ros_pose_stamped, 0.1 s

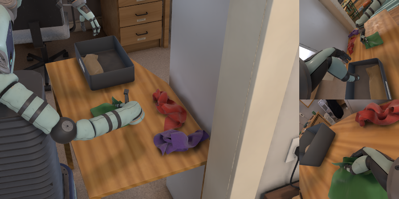R 485 -82 834, -65 71 -29, 71 41 -58, 0, tips 14 37 102, 17 49 105, 4 47 104. L 410 180 1063, 0 0 -100, -70 71 0, 50, tips 12 -8 105, 18 -71 105, 3 -71 105. Base. Camera 367 -1332 1877, 16 76 -63, 98 -20 0
right_pose: {position: {x: 0.4854, y: -0.0822, z: 0.8339}, orientation: {x: -0.541, y: -0.595, z: -0.055, w: 0.592}}
right_gripper: {position: 0.0000}
right_thumb: {thumb_x: 0.0136, thumb_y: 0.0371, thumb_z: 0.1024}
right_index: {index_x: 0.0167, index_y: 0.0487, index_z: 0.1047}
right_middle: {middle_x: 0.0041, middle_y: 0.0470, middle_z: 0.1037}
left_pose: {position: {x: 0.4099, y: 0.1796, z: 1.0633}, orientation: {x: 0.380, y: -0.925, z: 0.001, w: 0.001}}
left_gripper: {position: 0.0496}
left_thumb: {thumb_x: 0.0121, thumb_y: -0.0085, thumb_z: 0.1046}
left_index: {index_x: 0.0177, index_y: -0.0706, index_z: 0.1054}
left_middle: {middle_x: 0.0034, middle_y: -0.0707, middle_z: 0.1051}
base: {forward: 0.0000, left: 0.0000, turn_left: 0.000}

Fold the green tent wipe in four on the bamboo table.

right_pose: {position: {x: 0.4874, y: -0.0837, z: 0.8284}, orientation: {x: -0.556, y: -0.581, z: -0.039, w: 0.593}}
right_thumb: {thumb_x: 0.0149, thumb_y: 0.0507, thumb_z: 0.0963}
right_index: {index_x: 0.0169, index_y: 0.0382, index_z: 0.1004}
right_middle: {middle_x: 0.0038, middle_y: 0.0439, middle_z: 0.1024}
left_pose: {position: {x: 0.4097, y: 0.1793, z: 1.0634}, orientation: {x: 0.380, y: -0.925, z: 0.001, w: 0.001}}
left_gripper: {position: 0.0498}
left_thumb: {thumb_x: 0.0122, thumb_y: -0.0082, thumb_z: 0.1046}
left_index: {index_x: 0.0177, index_y: -0.0710, index_z: 0.1054}
left_middle: {middle_x: 0.0034, middle_y: -0.0711, middle_z: 0.1052}
